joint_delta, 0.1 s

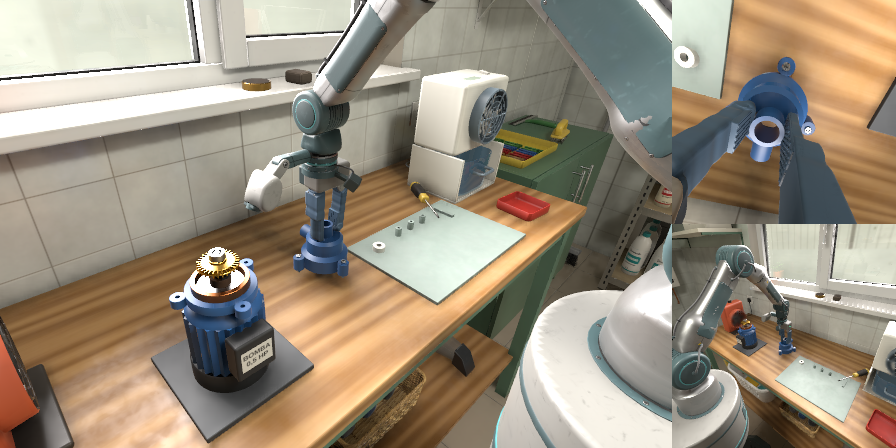R joints -27 42 99 0 39 4, 540 264 110, 1 0 -100, -39 92 0, 33. Torso joints 271. Base. Camera -127 487 539, 81 -31 -50, -35 -94 3

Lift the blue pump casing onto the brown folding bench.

R500513500496487504467 B500500500
